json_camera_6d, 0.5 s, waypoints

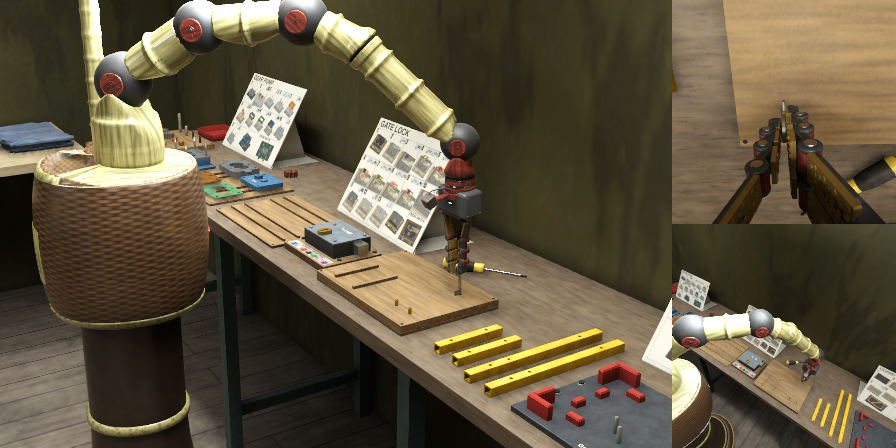R 271 88 1898, 5 93 37, -53 -29 80, 4. Base. Camera 801, -1 -94 -33
{"arm": {"position": [0.271, 0.088, 1.898], "rotation": [-0.844, 0.236, -0.481, -0.534, -0.287, 0.795], "gripper": 0.004}, "base": [0.000, 0.000, 0.000]}

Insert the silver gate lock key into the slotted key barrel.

{"arm": {"position": [0.263, 0.022, 1.882], "rotation": [-0.844, 0.236, -0.482, -0.534, -0.288, 0.795], "gripper": 0.000}, "base": [0.000, 0.000, 0.000]}
